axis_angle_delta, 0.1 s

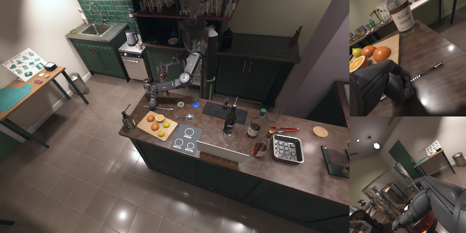R 401 41 150, 55 82 -16, 83 -56 2, 81, tips 12 -9 103, 17 91 103, 2 90 106, -12 89 103, -23 88 85. L 600 342 -1, 13 -24 -96, -46 -87 15, 0, tips 15 -33 89, 16 -45 91, 6 -37 57, -8 -34 51, -18 -33 46. Base. Camera 537 1416 1141, -8 -61 -79, -96 26 -10

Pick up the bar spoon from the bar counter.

right position: 0.0 0.0 0.1; gripper: 7.2; thumb: 0.1 3.6 0.0; index: 0.0 -2.7 0.4; middle: 0.2 -1.9 0.1; ring: 0.1 -1.3 0.2; little: 0.0 0.0 0.0
left position: 0.1 0.6 -0.3; rotation: 0.66 -0.56 0.49 3.6; gripper: 0.1; thumb: 0.0 -0.5 -0.2; index: 0.1 0.5 -0.3; middle: 0.0 0.0 -0.1; ring: -0.1 -0.1 -0.1; little: 0.0 -0.1 -0.1
